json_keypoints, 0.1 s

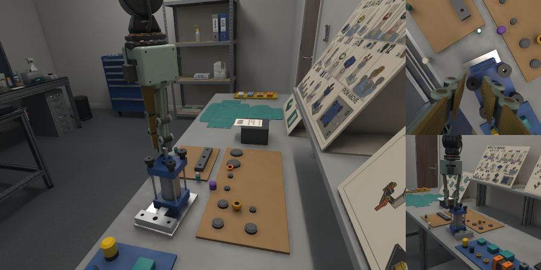R 631 186 983, 0 0 -100, 52 -85 0, 31. Camera 707 -368 1248, 6 91 -42, 99 -9 -5
{"arm": {"points": [631.4, 186.5, 1103.2, 617.9, 208.1, 983.2, 644.4, 164.8, 983.1]}}

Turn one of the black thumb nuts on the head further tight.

{"arm": {"points": [631.4, 186.5, 1108.2, 617.9, 208.1, 988.2, 644.4, 164.9, 988.2]}}
